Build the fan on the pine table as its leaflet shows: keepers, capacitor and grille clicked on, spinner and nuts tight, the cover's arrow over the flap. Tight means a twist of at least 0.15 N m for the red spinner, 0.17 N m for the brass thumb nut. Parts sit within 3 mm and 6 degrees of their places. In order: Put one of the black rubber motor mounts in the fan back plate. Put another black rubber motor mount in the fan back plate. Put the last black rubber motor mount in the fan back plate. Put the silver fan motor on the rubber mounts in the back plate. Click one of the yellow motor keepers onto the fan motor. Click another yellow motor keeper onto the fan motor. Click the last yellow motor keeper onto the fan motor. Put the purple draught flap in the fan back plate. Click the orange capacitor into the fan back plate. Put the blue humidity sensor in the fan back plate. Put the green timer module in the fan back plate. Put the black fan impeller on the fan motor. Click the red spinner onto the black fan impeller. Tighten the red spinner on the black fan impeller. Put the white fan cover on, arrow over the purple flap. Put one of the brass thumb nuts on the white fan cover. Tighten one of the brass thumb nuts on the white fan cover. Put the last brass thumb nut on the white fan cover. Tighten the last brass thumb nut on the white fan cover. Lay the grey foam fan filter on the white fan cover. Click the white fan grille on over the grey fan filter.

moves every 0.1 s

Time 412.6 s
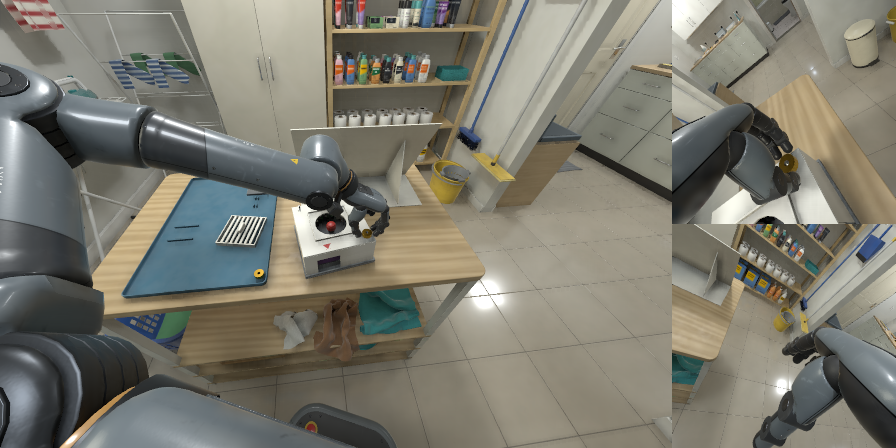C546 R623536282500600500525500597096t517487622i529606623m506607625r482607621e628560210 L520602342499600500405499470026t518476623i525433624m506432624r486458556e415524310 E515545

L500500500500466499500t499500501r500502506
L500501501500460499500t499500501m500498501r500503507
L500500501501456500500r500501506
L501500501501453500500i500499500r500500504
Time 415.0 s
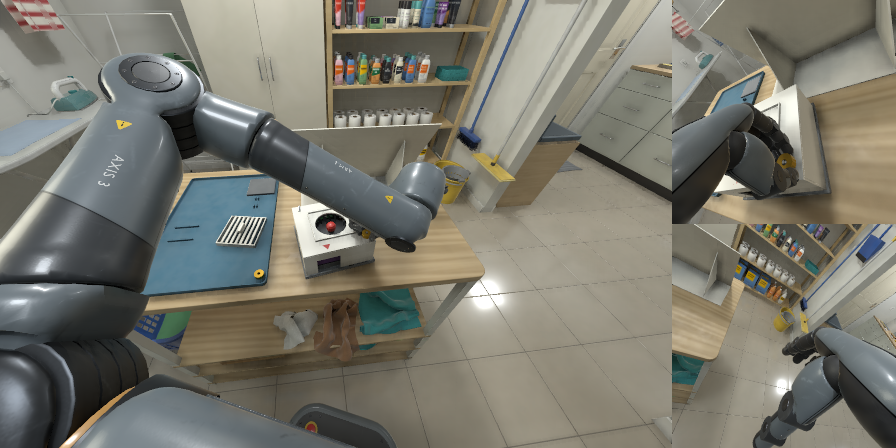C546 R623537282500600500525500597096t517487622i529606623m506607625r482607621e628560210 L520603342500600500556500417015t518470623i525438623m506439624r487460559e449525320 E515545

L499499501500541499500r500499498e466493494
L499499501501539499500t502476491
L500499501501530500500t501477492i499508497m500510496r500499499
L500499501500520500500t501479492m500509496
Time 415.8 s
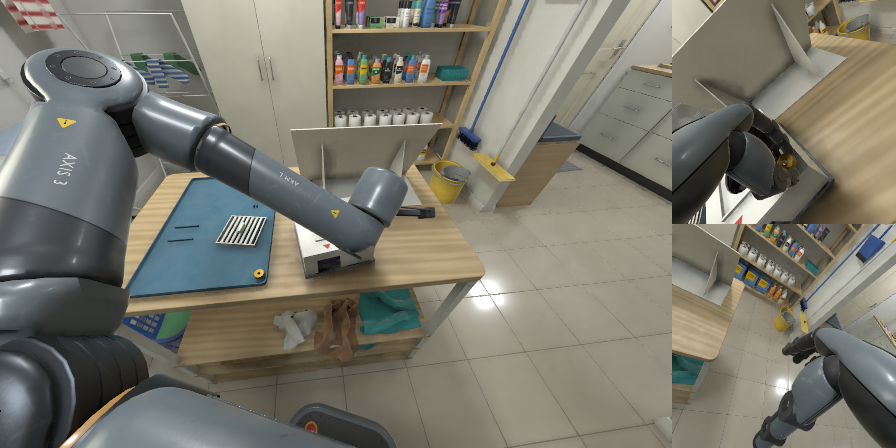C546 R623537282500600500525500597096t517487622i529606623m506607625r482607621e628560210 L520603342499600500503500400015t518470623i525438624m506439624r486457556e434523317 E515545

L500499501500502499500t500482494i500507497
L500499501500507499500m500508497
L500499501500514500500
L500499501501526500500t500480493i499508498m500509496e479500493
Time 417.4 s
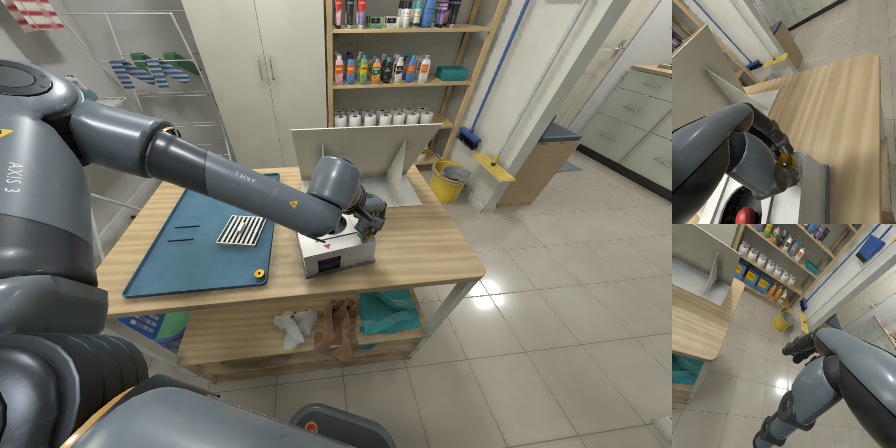C546 R623536282500600500525500597096t517487622i529606623m506607625r482607621e628560210 L520603342499600500430499428015t518470623i525438624m506439624r486457556e418524311 E515545

L501498500500528500500
L502499499500519499500
L502499499501510499500t497481494i499509497m500508497
hold
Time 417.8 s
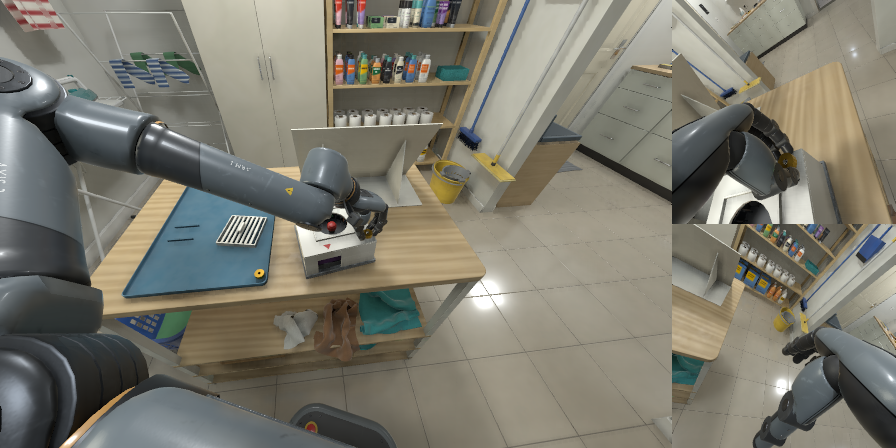C546 R623536282500600500525500597096t517487622i529606623m506607625r482607621e628560210 L520603341500600500416500446015t519470623i525437624m506440624r486457556e416523309 E515545

L502499499500501500500
hold
Lt496482494i500508497m500507497
L502499499500502500500
L502498499500507500500
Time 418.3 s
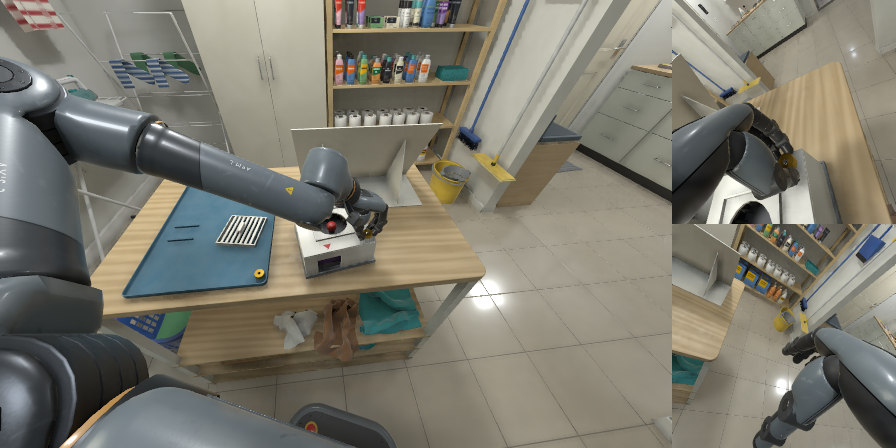C546 R623536282500600500525500597096t517487622i529606623m506607625r482607621e628560210 L520603342500600500416500446016t518471623i525437624m506440624r486457556e416523309 E515545

L502498499500514500500e503491498
L502499498500523500500t495481493m500507496
L502499498500528500500
L502499498500527500500e502507505
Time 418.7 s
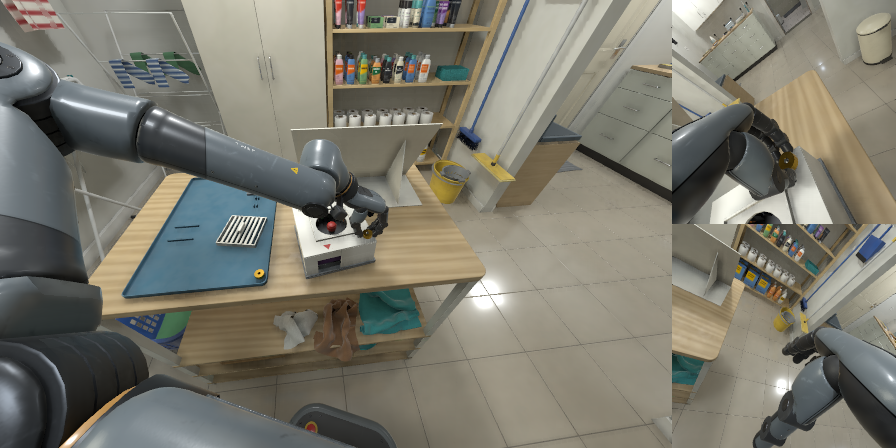C546 R623536282500600500525500597096t517487622i529606623m506607625r482607621e628560210 L520603342499600500405499468015t515470623i525436624m506441623r486457556e418520309 E515545

L502498496500523500500t502479493i499513496m500508497
L502498496500515500500t505479494i499514496
Li499515496
L501498496500502500500t507482495m500502500
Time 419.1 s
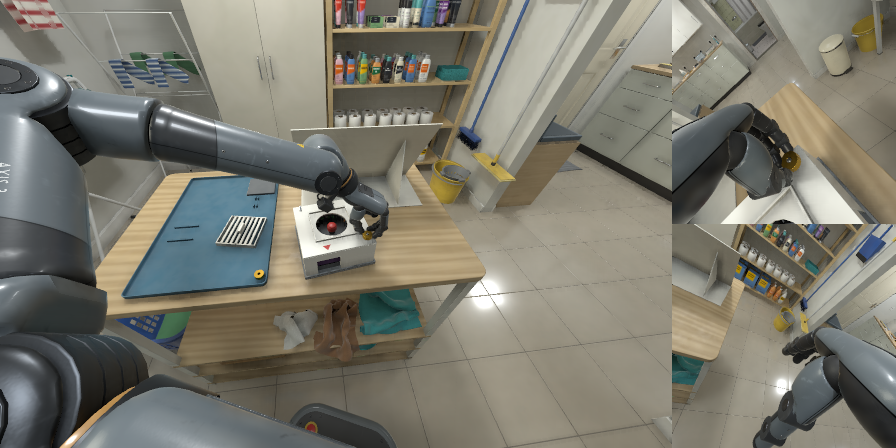C546 R623537282500600500525500597096t517487622i529606623m506607625r482607621e628560209 L520603342500600501400500495009t511467622i525436624m506447621r486457556e418524310 E515545

Lt507485496i499510497m500499501
Lt507490498i500507498m500496502
Lt506493499i500506498m500495502
L501500495t502496499i500503499m500499500
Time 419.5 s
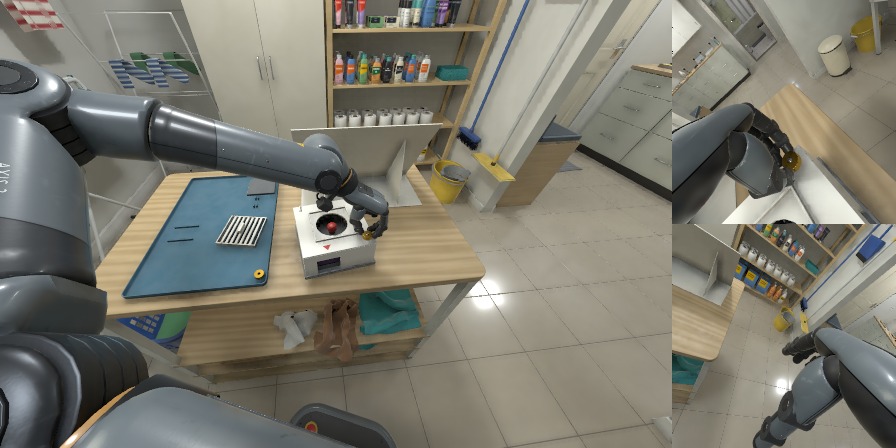C546 R623537282500600500525500597096t517487622i529606623m506607625r482607621e628560209 L520603342500600501400500496012t512468623i525436625m506444623r486457556e418524310 E515545

L501500493499498500500t499499500i500501500m500503499
L500499493499495500500t499500499i500499500m500502498
L500499495500491500500t501500499i500498500m500501499
L500500496500484501500t502501500i500497500m500500499
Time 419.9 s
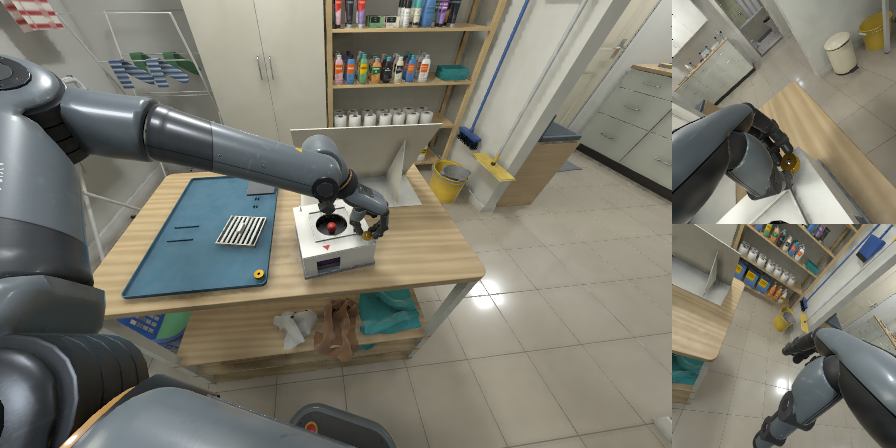C546 R623537282500600500525500597096t517487622i529606623m506607625r482607621e628560209 L520603341500600500400500490015t510470623i525435625m506443623r486457556e417523309 E515545

L500500497499476501500t502502500i500496500m500498499e497496496
L499500497499471500500t504506501i500495500m500490501r500502504e491511499
L499500498500466500500t507506501i500497500m500487501r500503506e488522503
L500500500501461499500t507499501i500502500m500493502r500503510
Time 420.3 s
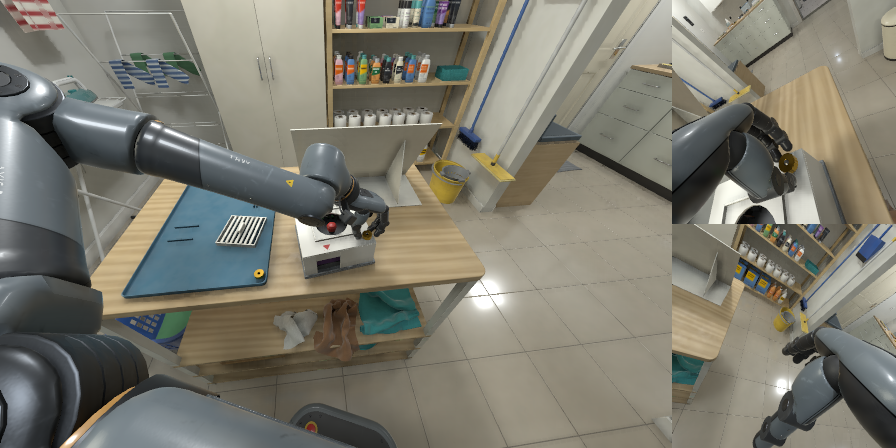C546 R623537282500600500525500597096t517487622i529606623m506607625r482607621e628560210 L520603341499600499411499455024t512475623i526431625m506437623r487458558e414526310 E515545

L500501501501458499500t504493500i499505500m500497501
L501501501500459500500t501493500i499506500m500498501
L501501500500466500500t500497500i499506500m500498500
L502501500501476500500t501490498i500504499m500504499r500499499e518499509
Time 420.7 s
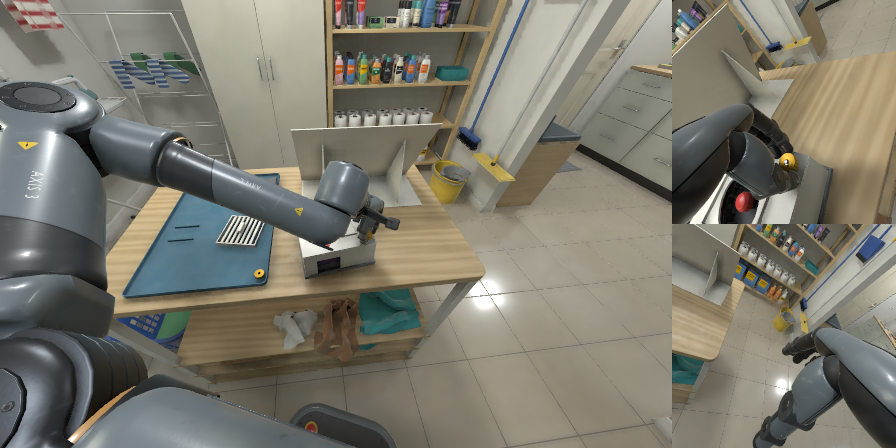C546 R623537282500600500525500597096t517487622i529606623m506607625r482607621e628560210 L520603341500600500452500413024t516473624i525435625m506430625r487460567e420530314 E515545

L501501500500487500500t503478493i499508497m500511497r500500497
L501501501500497500500t505468488i499512495m500516495
Lr500500497
Lt505469488i499514495m500509497r500500497
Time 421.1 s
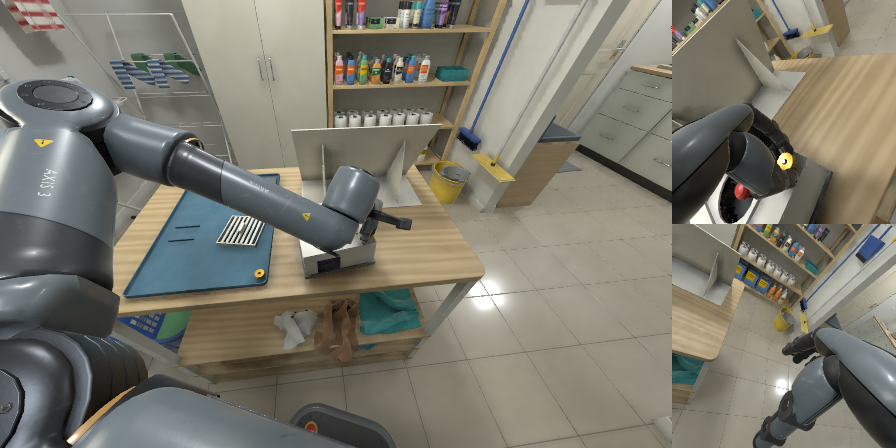C546 R623537282500600500525500597096t517487622i529606623m506607625r482607621e628560210 L520603341500600500466500406016t515470623i525438624m506439622r487460564e423530316 E515545

Lt505470488r500500497
Lt505471489i499513495m500507497r500500497
Lt504474491i499511497m500506498r500500497
L501500502500505500500t504476492i499510497m500505498
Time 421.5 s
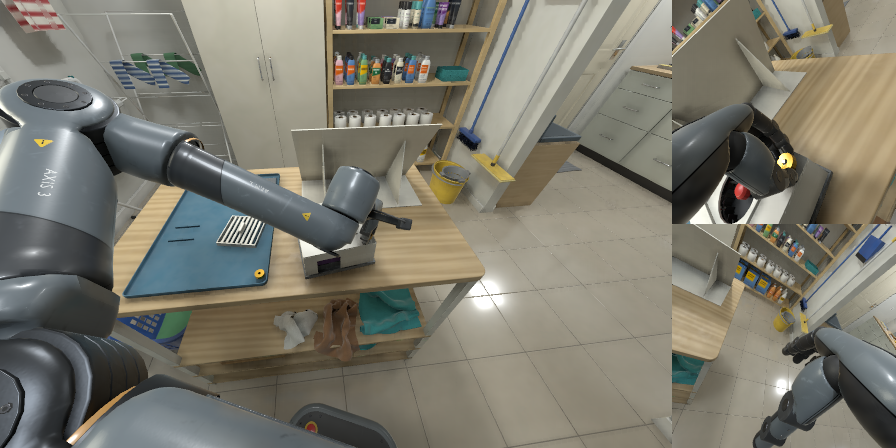C546 R623537282500600500525500597096t517487622i529606623m506607625r482607621e628560210 L520603341500600500466500406015t515470623i525438624m506439623r487460560e423530316 E515545

L501500501500512500500t504478493i499509497m500504498r500499498
L501500501501517500500t504480494i499508497m500503499r500499498
L502500501501520500500t503482495m500502499
L502500501500515500500t502482495i499508498r500499499
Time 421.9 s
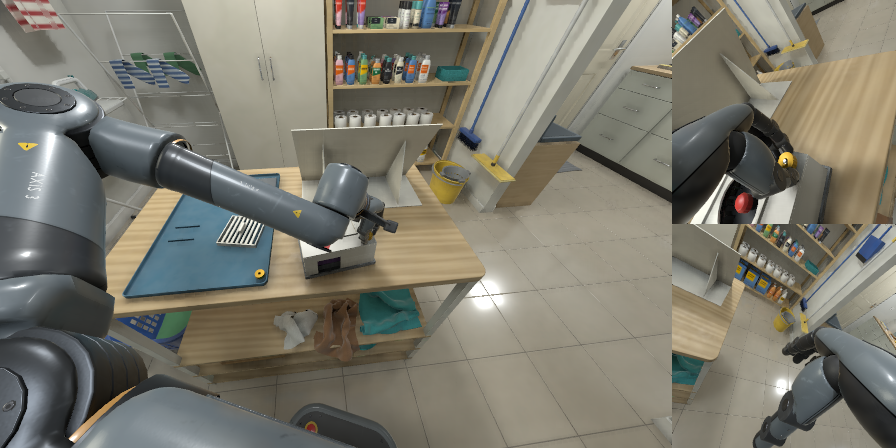C546 R623537282500600500525500597096t517487622i529606623m506607625r482607621e629560210 L520603341500600500446500416016t517471624i525437624m506439623r487459557e418530313 E515545

Lt501481494i499509497
L502500501500502500500t500481494r500499499
hold
Lt500480494i499510497m500503499r500499499
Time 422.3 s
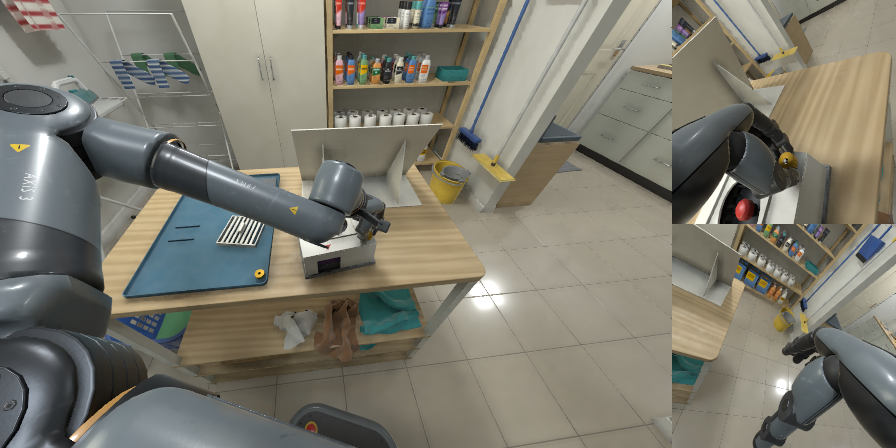C546 R623537282500600500525500597096t517487622i529606623m506607625r482607621e628560210 L520603341500600500441500419016t517471624i525437624m506439623r486458556e417530313 E515545

L503500500500505500500t500479493
L503500500500511500500
L503500500500514500500e495495496
L502500500500515500500t501480493
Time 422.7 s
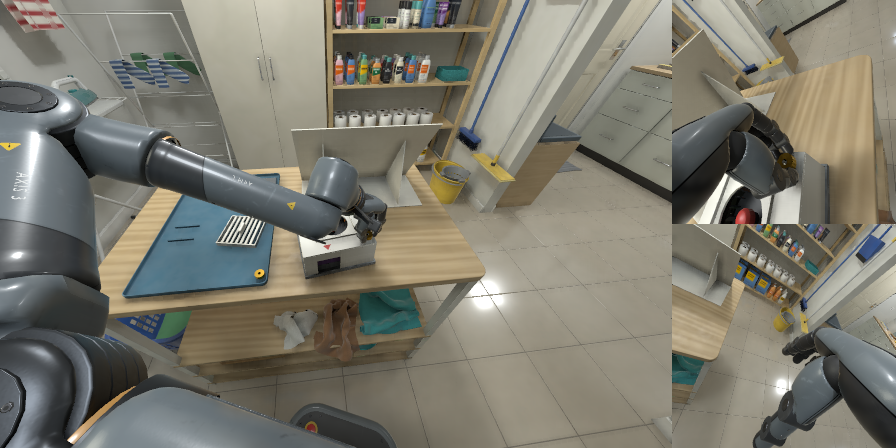C546 R623537282500600500525500597096t517487622i529606623m506607625r482607621e628560210 L520603340500600500432500427016t516470623i525437624m506438623r486457556e416529312 E515545

L501500501501511500500
L501500501
L502500501500502500500
L502500501
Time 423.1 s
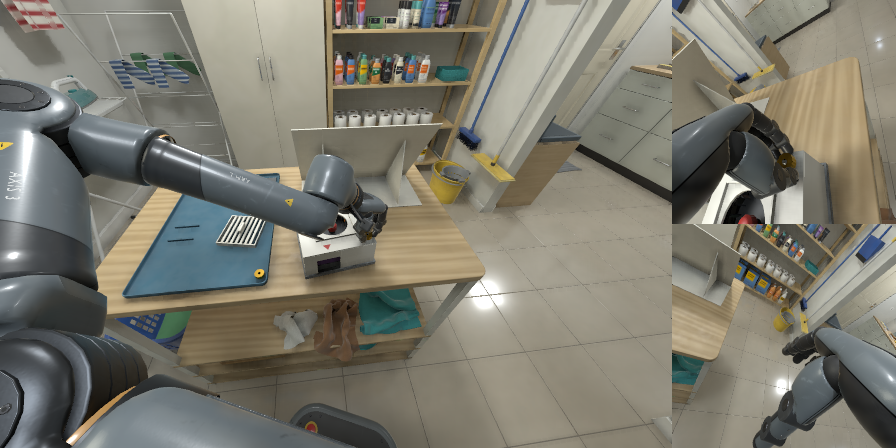C546 R623536282500600500525500597096t517487622i529606623m506607625r482607621e628560210 L520603340500600500425500434016t517470623i525438624m506438623r486457556e415528311 E515545

Lt500480494m500505498
L501500501
hold
Lt499483495i499508498m500504498
L500500501t500493498i500503499m500502499
Lt500501500i500499500m500499500
Lt500501500
Lt500502500i500498500m500498500
Li500498500m500497500
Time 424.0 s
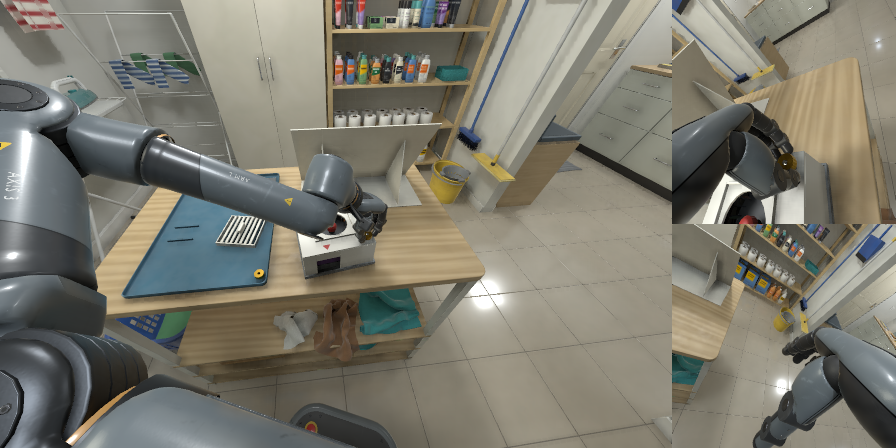C546 R623537282500600500525500597096t517487622i529606623m506607625r482607621e628560210 L520603340500600500425500434020t518473624i525436624m506437623r486457556e415528311 E515545

Lt500504500i500496500m500495500r500500501
Lt499505500i500495500m500494501r500501505
Lt499506499
Li500497500m500497501r500501505
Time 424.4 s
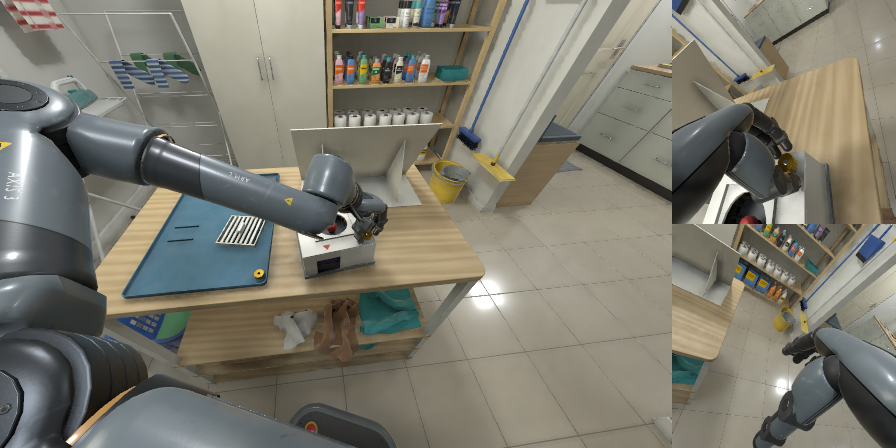C546 R623537282500600500525500597096t517487622i529606623m506607625r482607621e628560210 L520603340500600500425500434031t517478623i526431624m506431624r487458560e415528311 E515545

Lt499502500r500501505
L500492499t500499500r500501505
L499481499t500500501i500498500m500498500r500501504
L490479502500503500500
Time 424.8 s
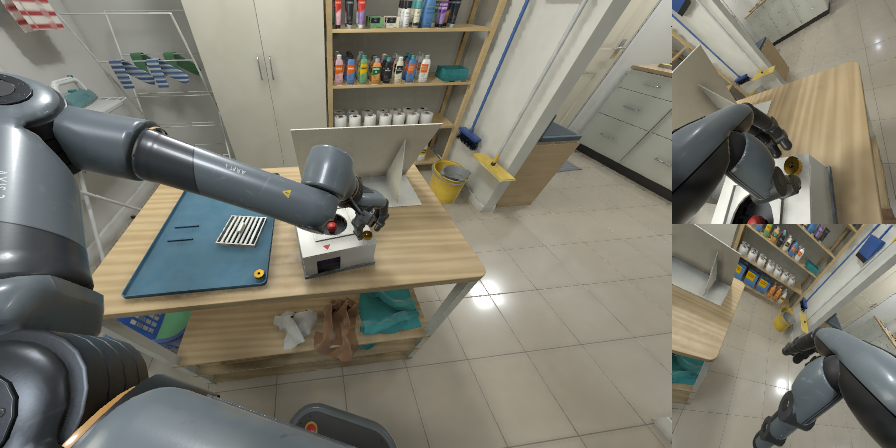C546 R623537282500600500525500597096t517487622i529606623m506607625r482607621e628560210 L519598340500600500424500435033t517479623i526429624m506429624r487459566e414527310 E515545

L478484505500506500500
L464492506500508500500
L453500504500511500500e466497468
L448504501500512500500
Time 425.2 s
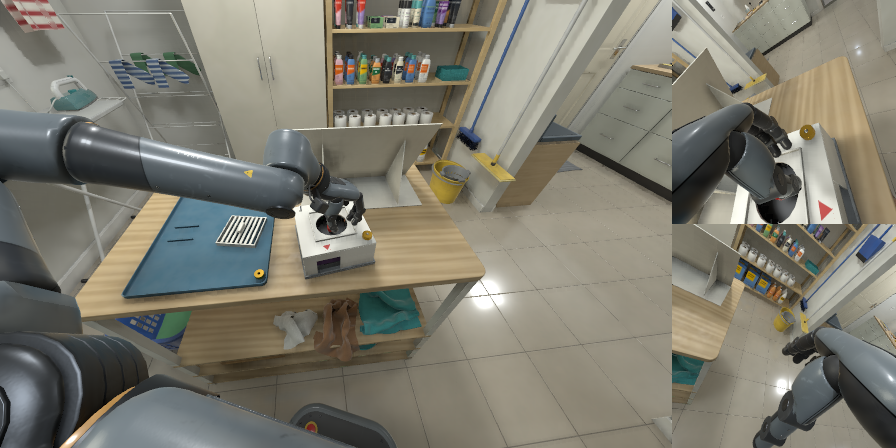C546 R623537282500600500525500597096t517487622i529606623m506607625r482607621e628560210 L502596342500600501416501446035t517479624i526428624m506428624r487460566e402525299 E515545

L448504498500512500500
L449506494499512501500
L450507492499512501500
L450508489500511501500
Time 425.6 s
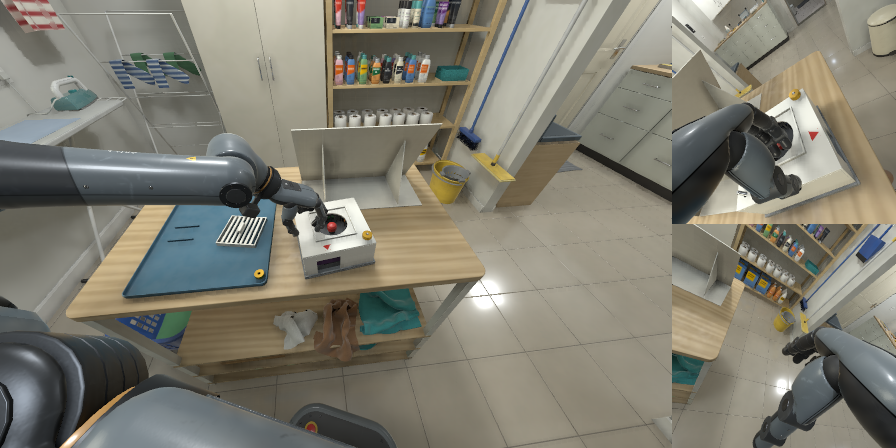C546 R623537282500600500525500597096t517487622i529606623m506607625r482607621e628560210 L483598340501600500409501460035t517479624i526428624m506428624r487460566e389527282 E515545

L450509486500511501500
L451510482499512501500
L453511480499512501500
L458514478499511501500
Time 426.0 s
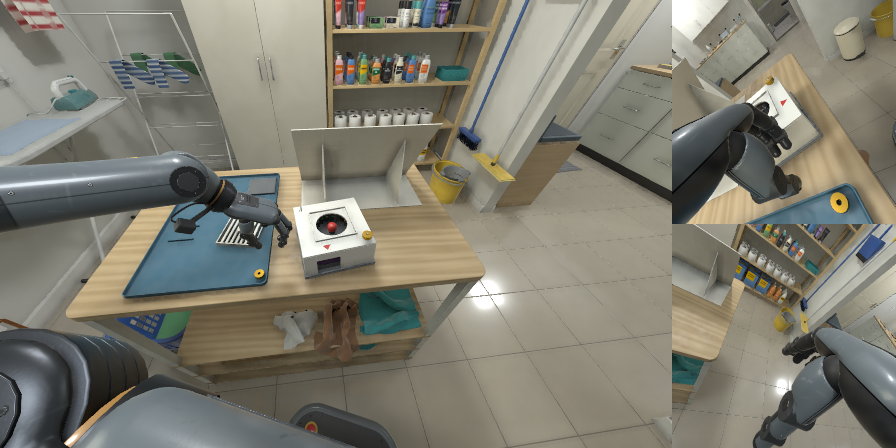C546 R623537282500600500525500597096t517487622i529606623m506607625r482607621e628560210 L460603332501600501403501478035t517479624i526428624m506428624r487460566e382530264 E515545

L464516478499510501500e494509470
L475518483499508501500e497508483
L486518490499505501500
L494512496
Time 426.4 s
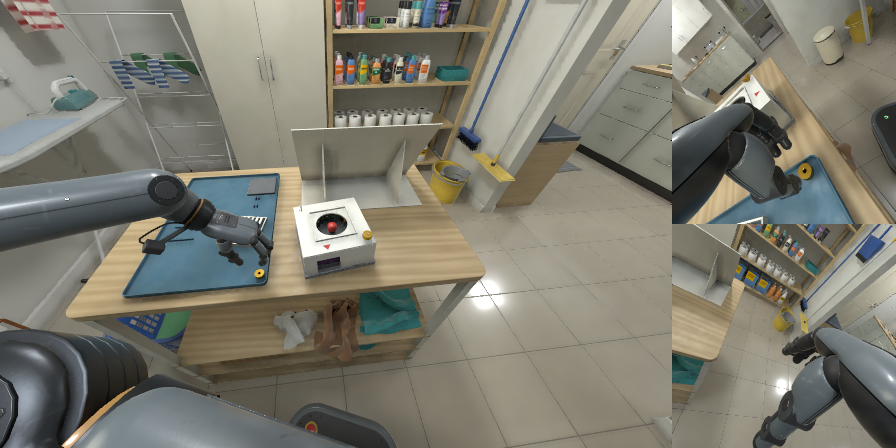C546 R623537282500600500525500597096t517487622i529606623m506607625r482607621e628560210 L450610325501600501401501487035t517479624i526428624m506428624r487460566e380533255 E515545

L498505499
hold
hold
L501506501
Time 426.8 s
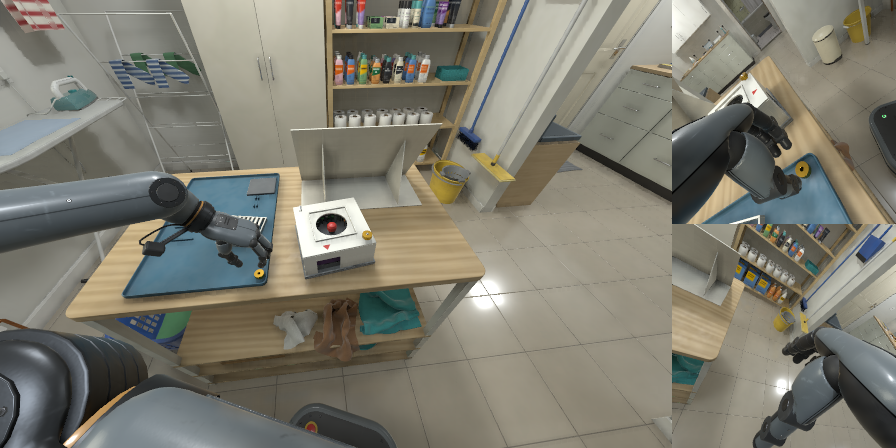C546 R623537282500600500525500597096t517487622i529606623m506607625r482607621e628560210 L450611325500600500401500487035t517479624i526428624m506428624r487460566e380533255 E515545

L503514502
L503518502
L501518501
L500516500
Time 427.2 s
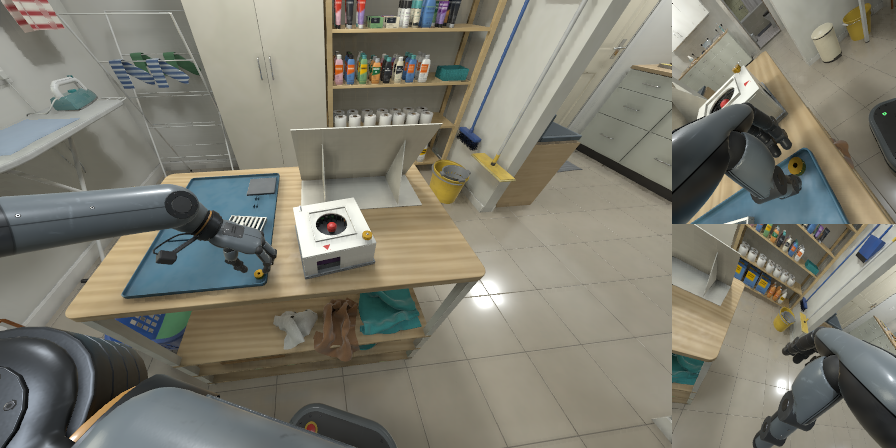C546 R623537282500600500525500597096t517487622i529606623m506607625r482607621e628560210 L451618326500600500401500487035t517479624i526428624m506428624r487460566e381532259 E515545

L500513499
L499508499
L499504500
L497502500
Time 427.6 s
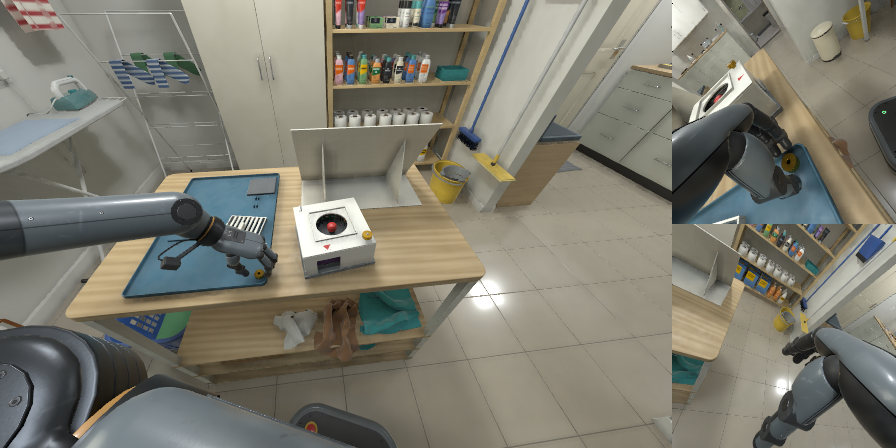C546 R623537282500600500525500597096t517487622i529606623m506607625r482607621e628560210 L451622326500600500401500487035t517479624i526428624m506428624r487460566e381532261 E515545

L494501499
L491500499
L490500499
L489500499i500503500
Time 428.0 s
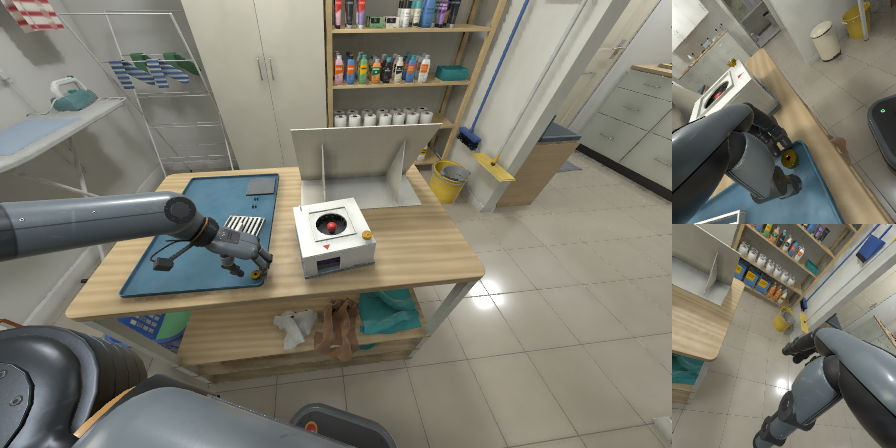C546 R623537282500600500525500597096t517487622i529606623m506607625r482607621e628560210 L448622326500600500401500487036t517479624i526425625m506428624r487460566e381532259 E515545

L488500498
L489500498i500504500
L491500499
L497500500i500505499
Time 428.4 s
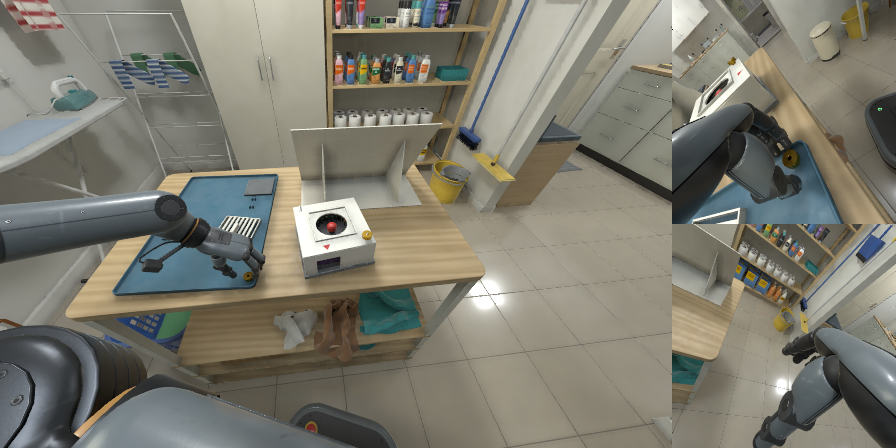C546 R623537282500600500525500597096t517487622i529606623m506607625r482607621e628560210 L443622325500600500401500487036t517479624i526427625m506428624r487460566e380532256 E515545

L503500501
L504500501
hold
Li500499501m500499501
Li500498501
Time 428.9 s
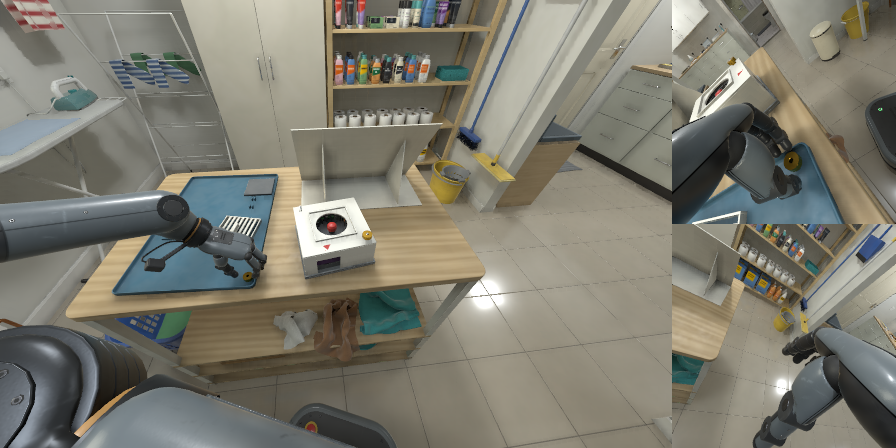C546 R623537282500600500525500597096t517487622i529606623m506607625r482607621e628560210 L444622325500600500401500487034t517479624i526429625m506428624r487460566e381532257 E515545

L501499499
L505497496i500499500
L510494494
L515495492
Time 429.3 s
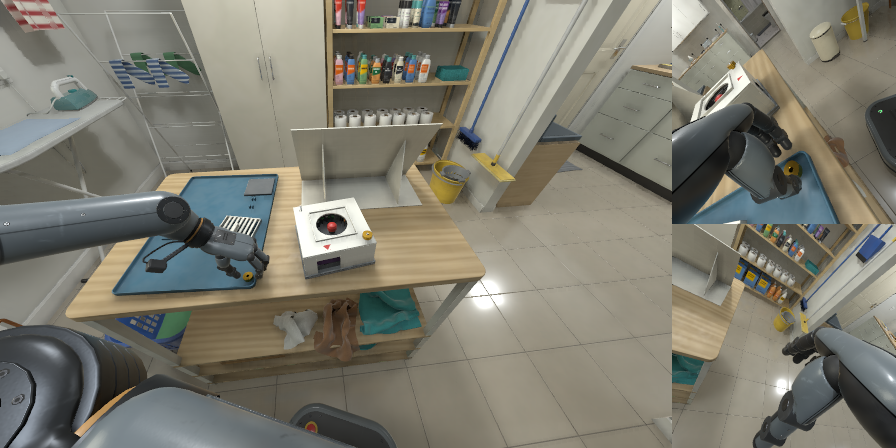C546 R623537282500600500525500597096t517487622i529606623m506607625r482607621e628560210 L447620323500600500401500487035t517479624i526428625m506428625r487460566e381532256 E515545

L518498492
L517501494
L515502495e500503505
L509504497e499505503
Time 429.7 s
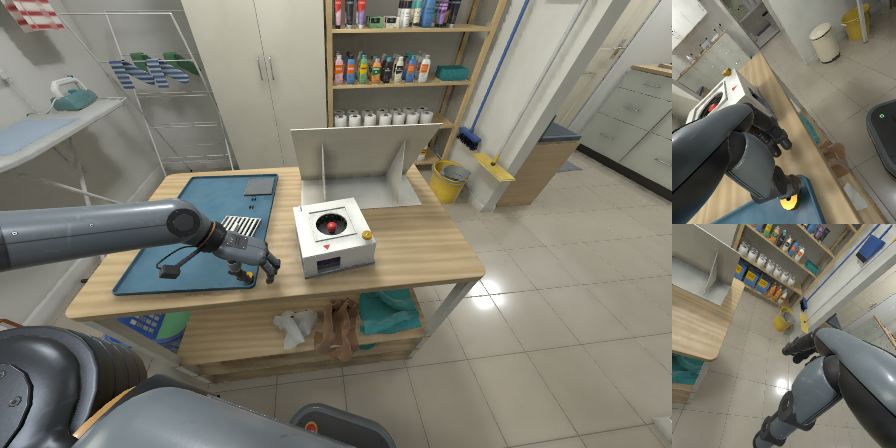C546 R623537282500600500525500597096t517487622i529606623m506607625r482607621e628560210 L454620320500600500401500487035t517479624i526428625m506428625r487460566e381532257 E515545

L503506499e500502504
L500506499500500500500
L499504500
hold
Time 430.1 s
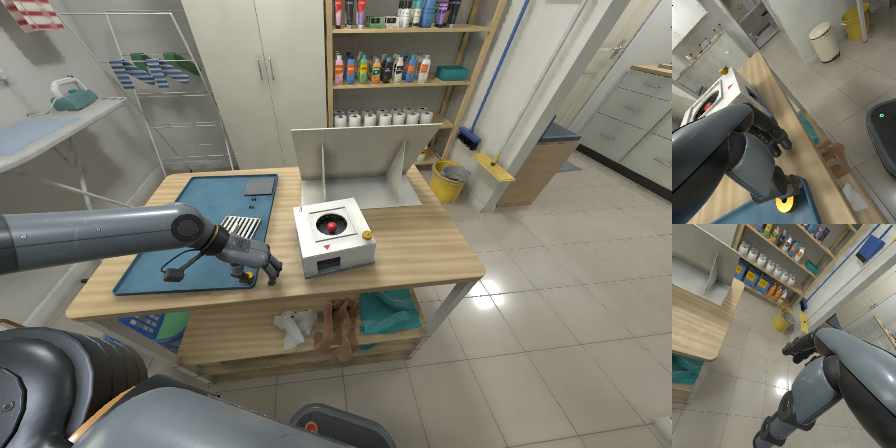C546 R623537282500600500525500597096t517487622i529606623m506607625r482607621e628560210 L454623320500600500401500487035t517479624i526428625m506428625r487460566e381533259 E515545

hold
L499500502
L498500504
L498500505
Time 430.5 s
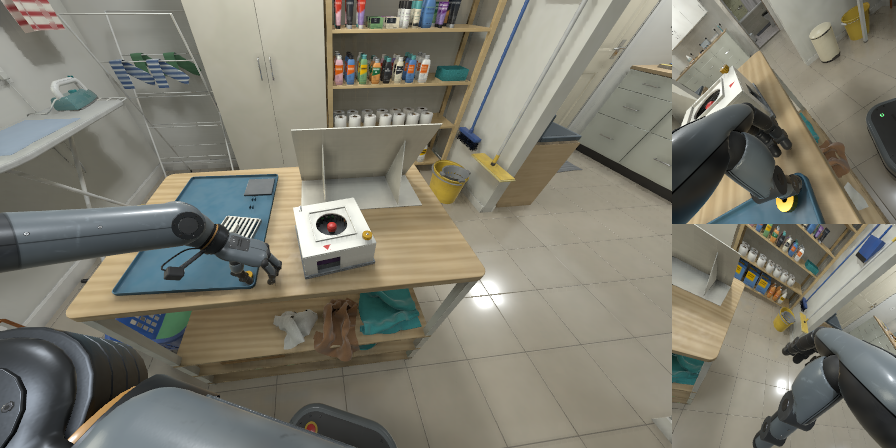C546 R623537282500600500525500597096t517487622i529606623m506607625r482607621e628560210 L454623321500600500401500487035t517479624i526428625m506428625r487460566e381533260 E515545

L498500505
L498500503
hold
hold
hold
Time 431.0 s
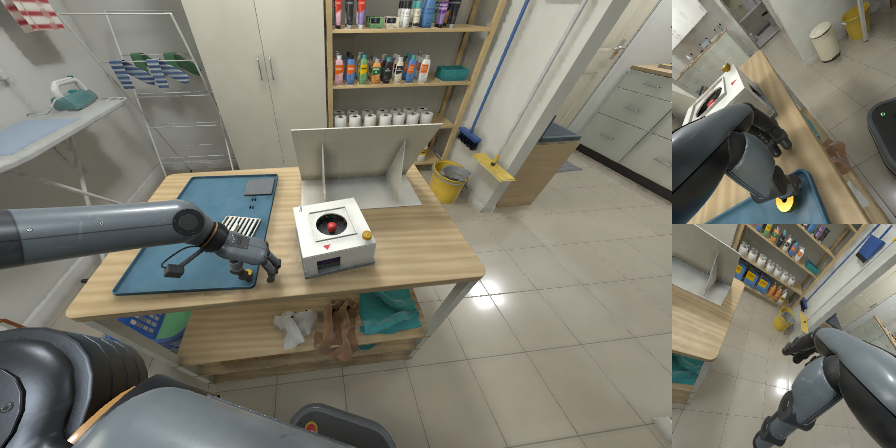C546 R623537282500600500525500597096t517487622i529606623m506607625r482607621e628560210 L453623323500600500401500487035t517479624i526428625m506428625r487460566e381532260 E515545

hold
L499500502
L497499505
L495499508
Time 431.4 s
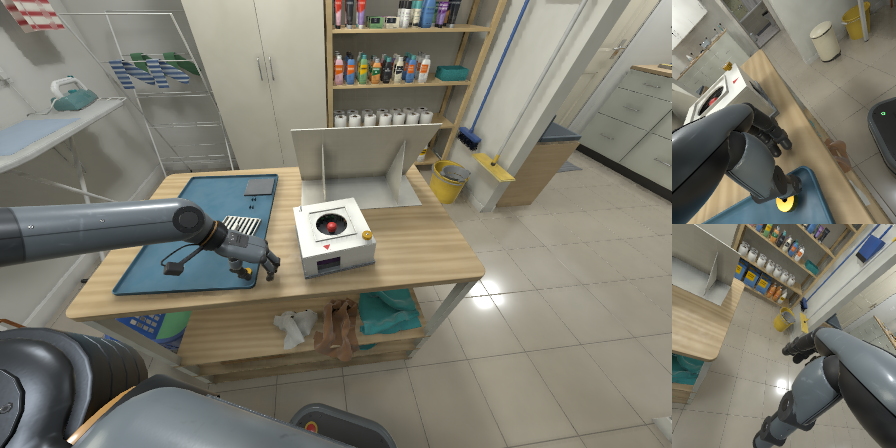C546 R623537282500600500525500597096t517487622i529606623m506607625r482607621e628560210 L452622324500600500401500487035t517479624i526428625m506428625r487460566e381532261 E515545

L495500509
L495500509
L495500508
L497500505
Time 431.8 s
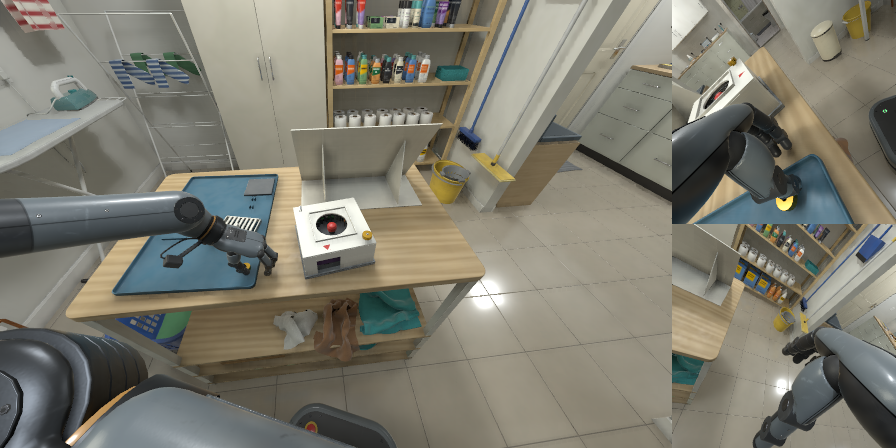C546 R623537282500600500525500597096t517487622i529606623m506607625r482607621e628560210 L450622328500600500401500487035t517479624i526428625m506428625r487460566e381532263 E515545

L499500503
L500498500
L500496499
L497493500
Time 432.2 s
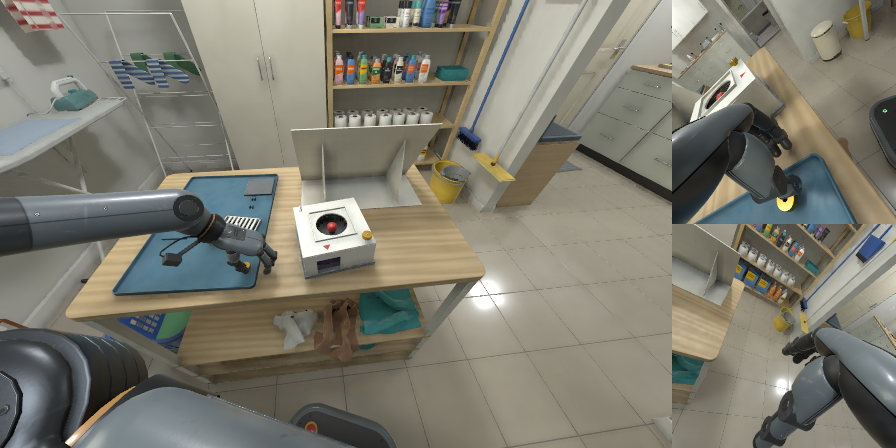C546 R623537282500600500525500597096t517487622i529606623m506607625r482607621e628560210 L450621328500600500401500487035t517479624i526428625m506428625r487460566e381532263 E515545

L492492502
L486495505
L482498507
L482500507
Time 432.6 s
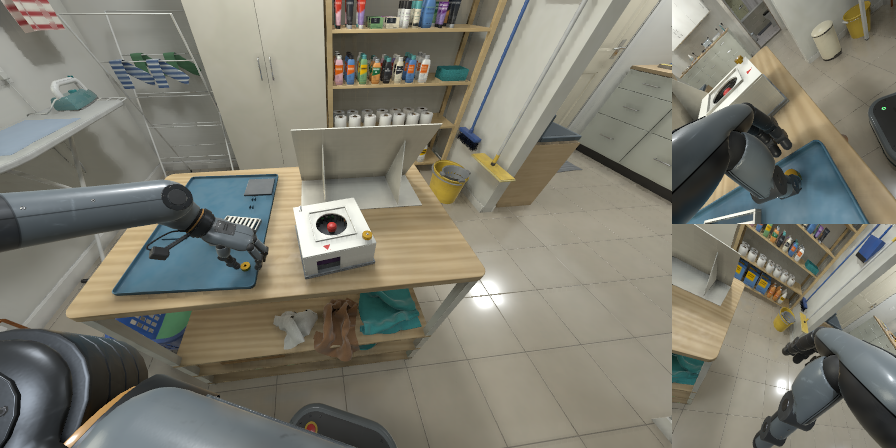C546 R623537282500600500525500597096t517487622i529606623m506607625r482607621e628560210 L445619330500600500401500487035t517479624i526428625m506428625r487460566e381532260 E515545

L485500506
L492500504
L497500501
hold
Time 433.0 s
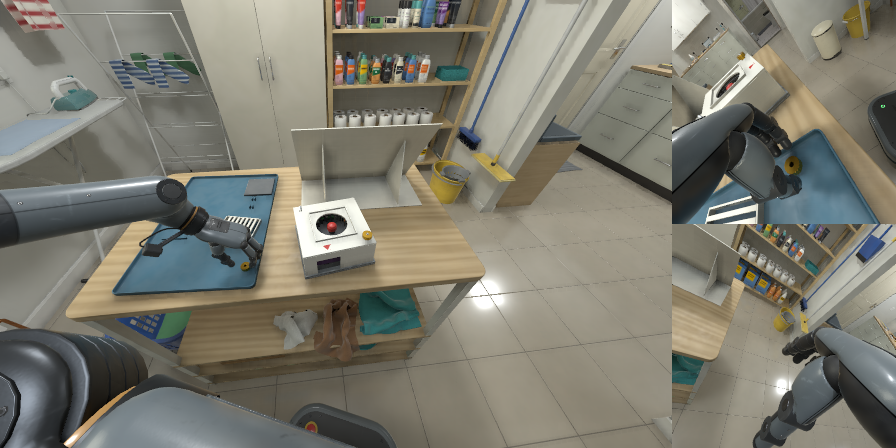C546 R623537282500600500525500597096t517487622i529606623m506607625r482607621e628560210 L440620331500600500401500487035t517479624i526428625m506428625r487460566e381532260 E515545

hold
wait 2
L499502500500503500500
L498504500500506500500
L499506500
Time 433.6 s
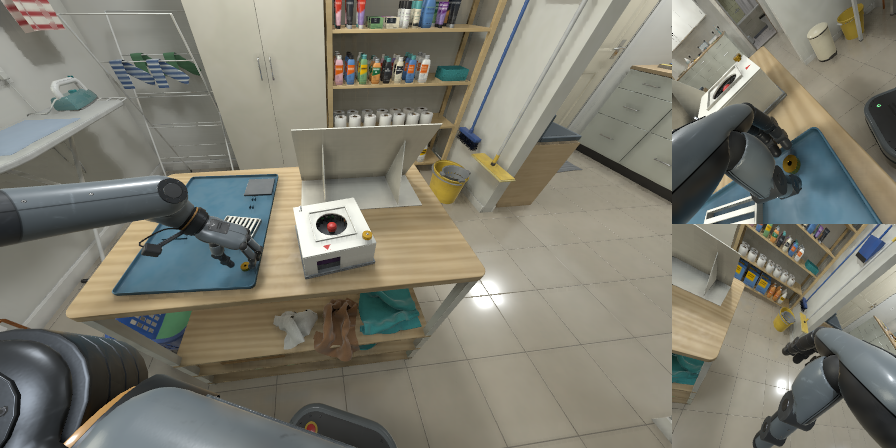C546 R623537282500600500525500597096t517487622i529606623m506607625r482607621e628560210 L440620331500600500400500490035t517479624i526428625m506428625r487460566e381532262 E515545

L499507501
L499505500
L499503500
L497501499500501500500
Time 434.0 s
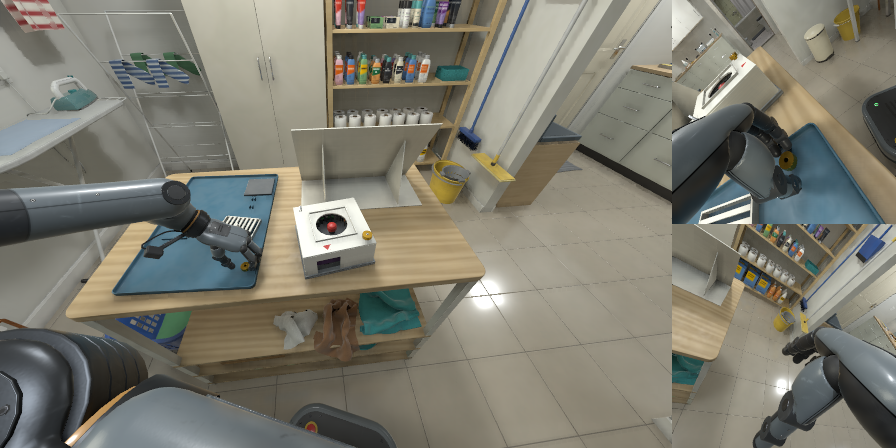C546 R623537282500600500525500597096t517487622i529606623m506607625r482607621e628560210 L440623331500600500400500492035t517479624i526428625m506428625r487460566e381532263 E515545

L494500499
L492500500
L492500500
hold
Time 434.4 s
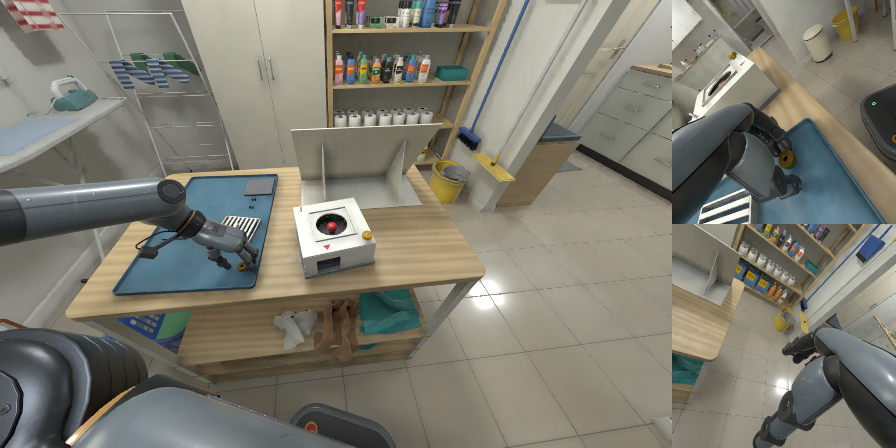C546 R623537282500600500525500597096t517487622i529606623m506607625r482607621e628560210 L437623331500600500400500493035t517479624i526428625m506427625r487460566e381532262 E515545

L502500500
hold
hold
hold
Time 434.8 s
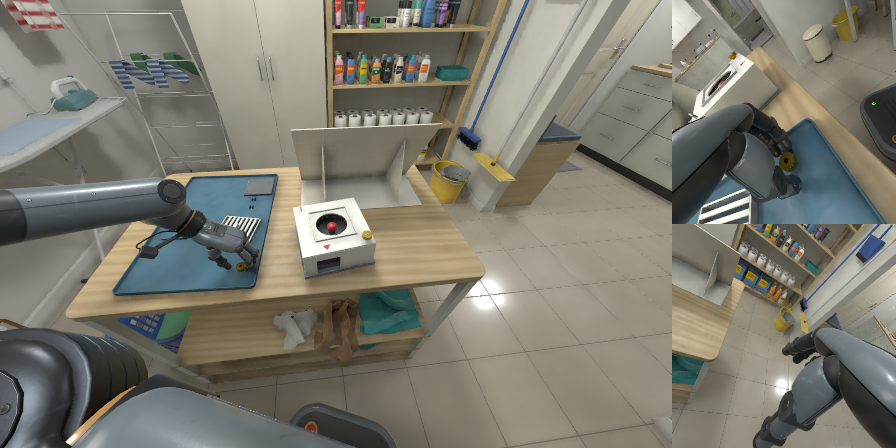C546 R623537282500600500525500597096t517487622i529606623m506607625r482607621e628560210 L437623331500600500400500493035t517479624i526428625m506427625r487460566e381532262 E515545

hold
L502500500500497500500t500499500m500501500
L504501500500495500500
L503503500500496500500
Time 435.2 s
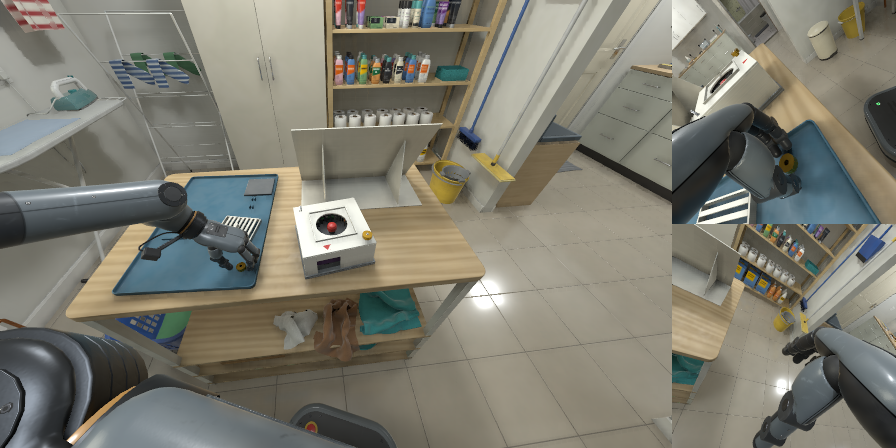C546 R623537282500600500525500597096t517487622i529606623m506607625r482607621e628560210 L438623331500600500401500489034t517479624i526428625m506428625r487460566e381532262 E515545

L501505500
L500504500
hold
hold
Lt500494500i499506500m500506500
